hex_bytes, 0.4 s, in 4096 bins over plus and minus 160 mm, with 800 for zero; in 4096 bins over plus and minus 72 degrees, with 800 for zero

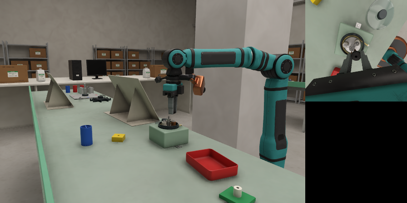R 89 207 942, 0 100 0, 47 0 88, 26. Camera 1248, 0 17 98, 100 0 0

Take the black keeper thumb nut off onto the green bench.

69094D8CB80A7FA9BDFFF
